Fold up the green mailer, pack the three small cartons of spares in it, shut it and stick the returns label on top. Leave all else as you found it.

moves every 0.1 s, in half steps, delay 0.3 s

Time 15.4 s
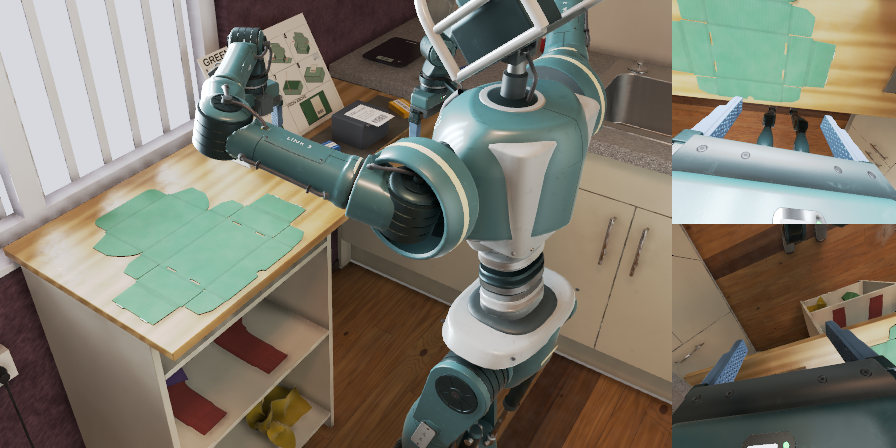C536 R551686596501600500433500426110e615594609 L455670563499600500567500574110e454618488

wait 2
R498498504501498501500
R498498510501498504500
R499496517503496506500e516500496
R499494523505494509500e521498494
R499492528507492510500e527502494
R499492531508488512500e531504493
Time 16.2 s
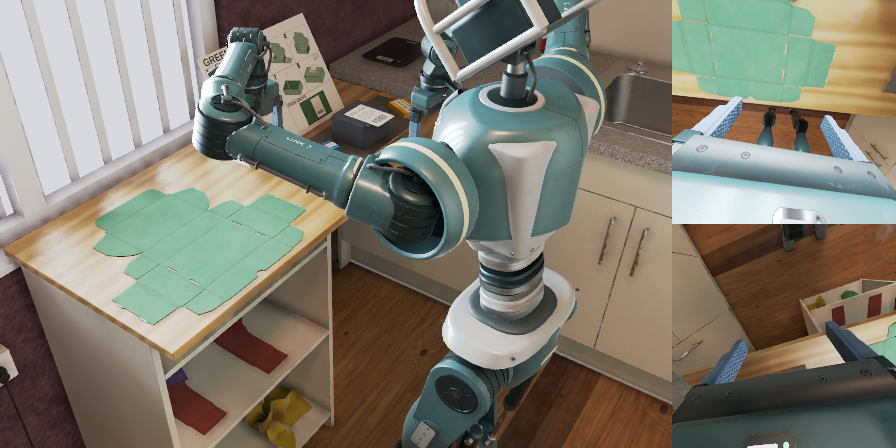C536 R551686598499600501434500425110e616594609 L455670563499600500567500574110e454618488

R498490537509486516500e539506492
R498488542511484517500e543510490
R498486545513482518500e546514491
R498484545518480519500e547518489
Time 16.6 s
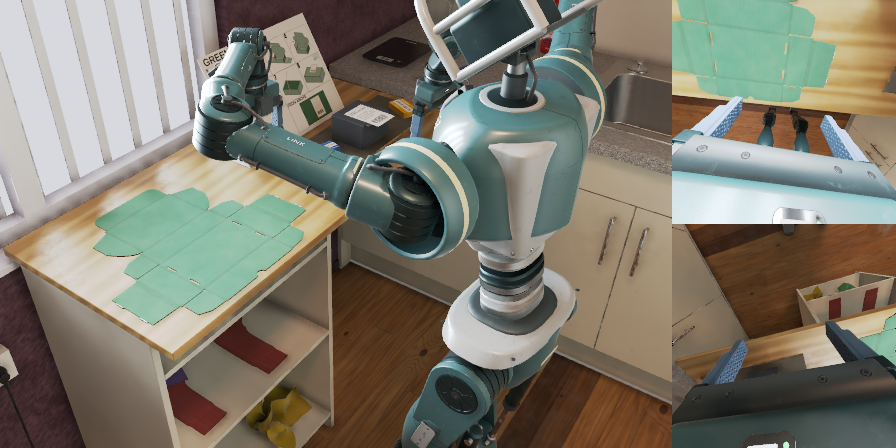C536 R551684604490599505440498420110e622595608 L455670563499600500567500574110e454618488

R497484544519478521500e550522489
R497484544519476521500e550528489
R494484544522474521500e550534489
R491482541526470522500e550540489
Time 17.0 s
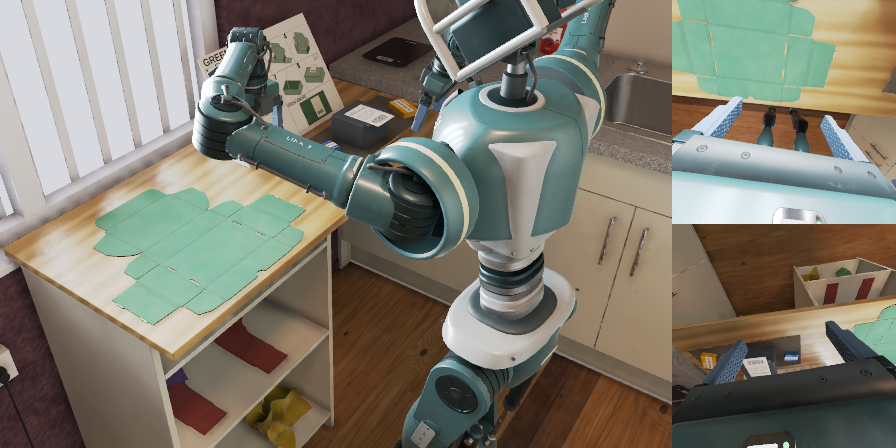C536 R550681614474596513453499412110e632598606 L455670563499600500567500574110e454618488

R487482536529466522500e546548491
R483484532532464523500e540552493
R475484526534464523500e536558497
R468480519537460523500e530564500
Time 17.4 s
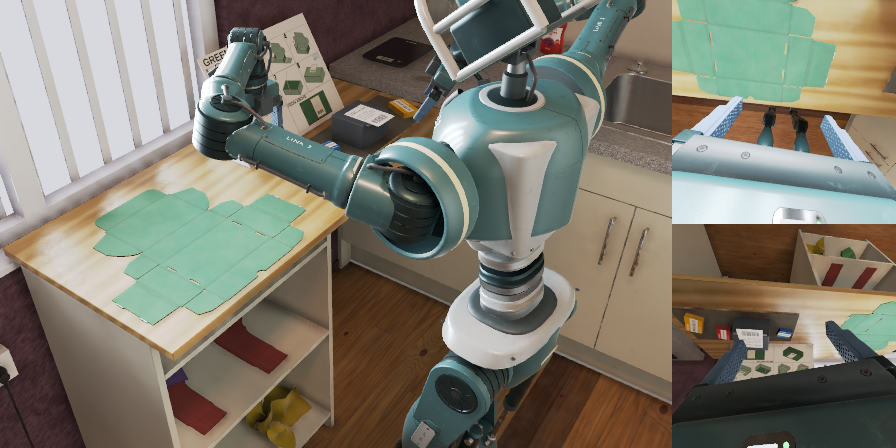C536 R549677622457588520470507405110e643606603 L455670563499600500567500574110e454618488

R460478510543458523500e520570504
R449474501550456525500e510570507
R438466492554456526500e501570513
R429454481560454529500e488568516
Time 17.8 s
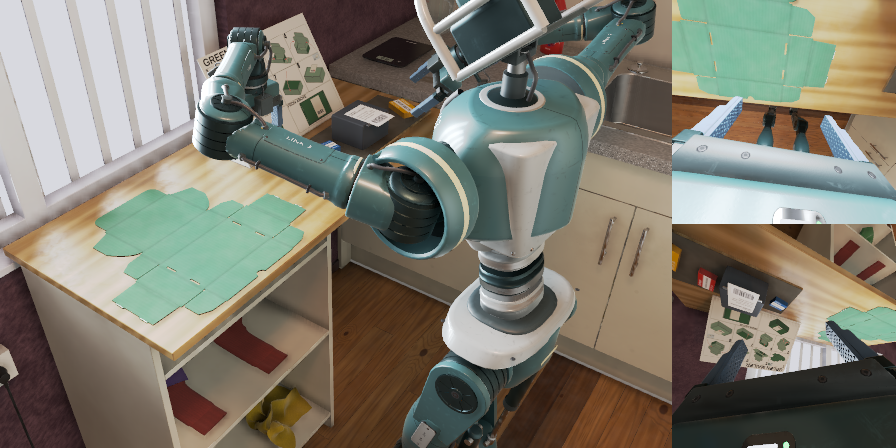C536 R542673628433569525499533405110e651619603 L455670563499600500567500574110e454618488

R421438467567452534500e478564520 Le501500499
R420426449573452538500e469560523
R420412425582450544500e459552527
R429416402582448544500e452544528
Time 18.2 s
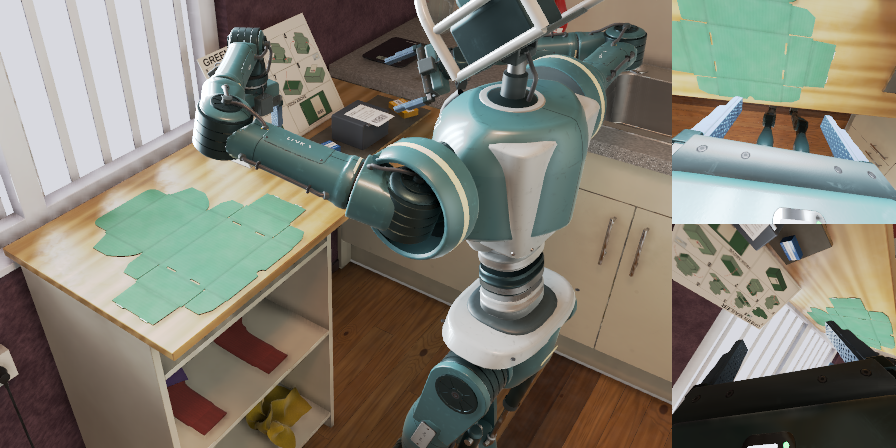C536 R527664625412542521517571432110e651635606 L455670563499600500567500574110e454618488

R444422389582450544500e448530529
R460434374582450544500e444520527
R472444349587442545500e438512530
R488462345585444545500e437504529
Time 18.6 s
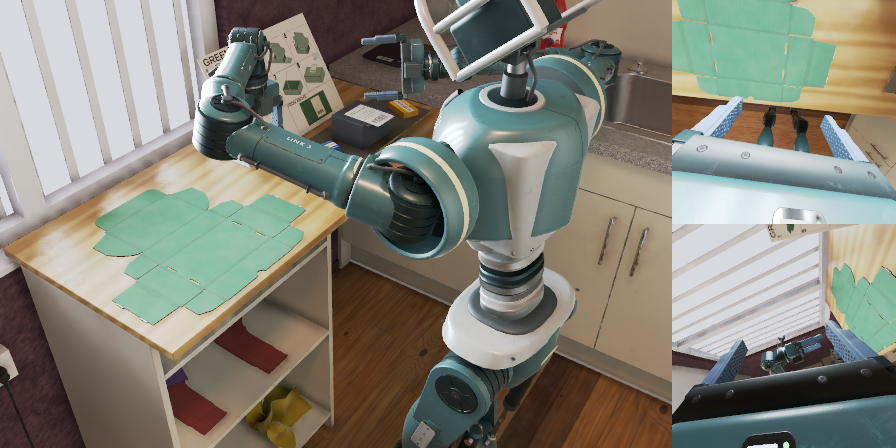C536 R511646607400502497503599490110e642646611 L455670563499600500567500574110e454618488

R505490349582446542500e438498524
R519512352583444540500e437492523
R530534364583442537500e438486522
R537554384581444534500e437474517
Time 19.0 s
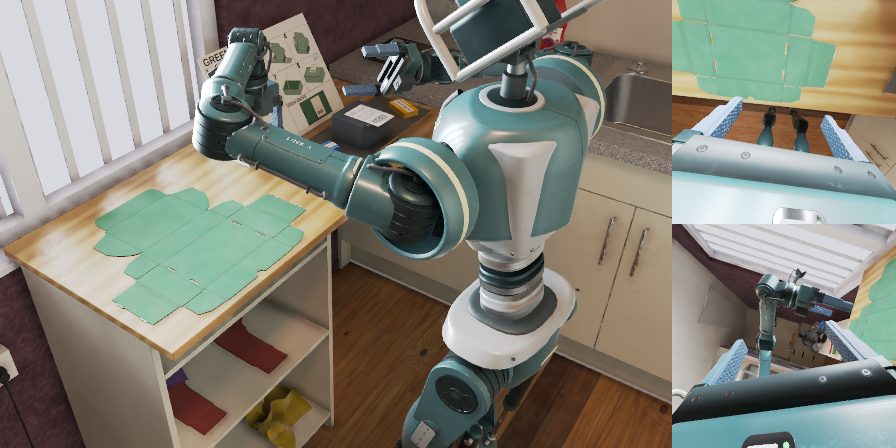C536 R507636575413486452463582544110e629649617 L455670563499600500567500574110e454618488

R544572403581444532500e440466515
R547584427578444529500e442466510
R547592454575444526500e444458508
R543596479574446521500e447452505
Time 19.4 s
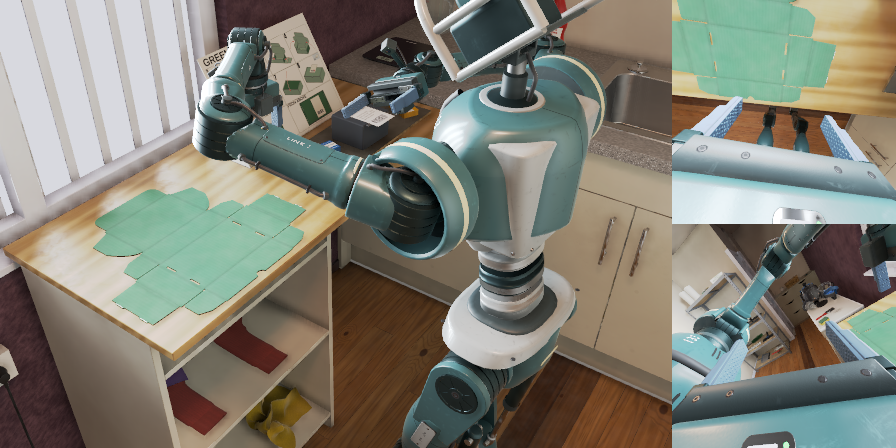C536 R514645546445507417422530554110e615646622 L455670563499600500567500574110e454618488

R540594502571450519500e450452499
R533586521569454516500e456452497
R530578538566456513500e459456494
R523568552563458510500e463458493
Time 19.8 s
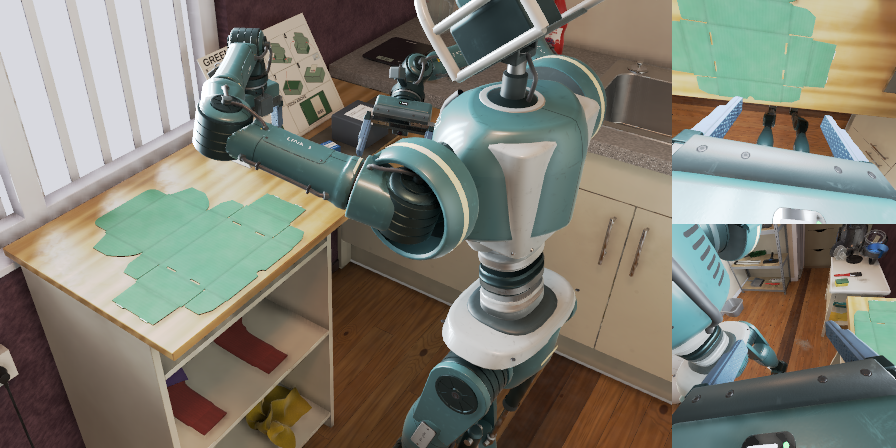C536 R524665538476549416403489521110e603637623 L455670563499600500567500574110e454618488

R516558562559462508500e466456490
R510544564554468505500e471458489
R507534567549472503500e476460489
R504524564545474502500e479462489
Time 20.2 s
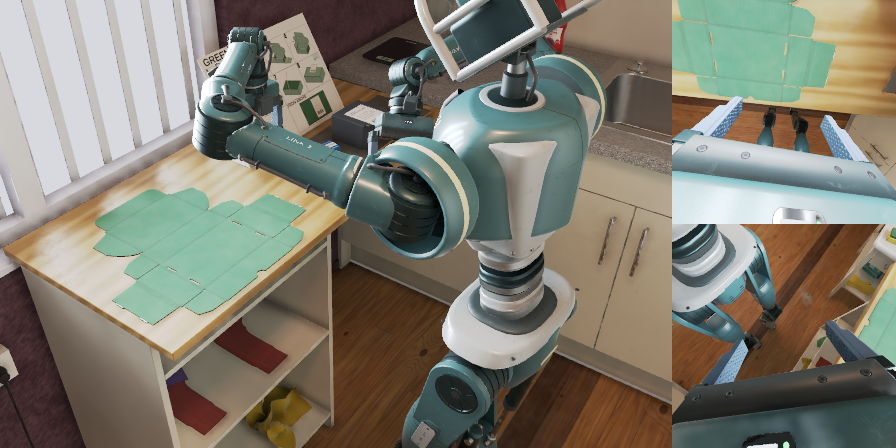C536 R530682547493583445404479480110e594627622 L455670563499600500567500574110e454618488

R502516558540478502500e482468489
R499510552535482500500e483476491
R500504544528486501500e489478491
R500500535521490499500
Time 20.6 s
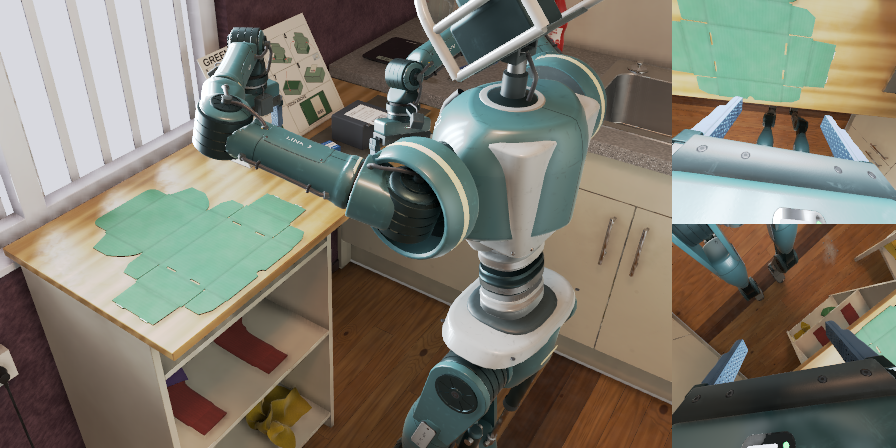C536 R531689560499596474411487456110e589619620 L455670563499600500567500574110e454618488

R500500524516492499500
R499500514510496499500
hold
hold
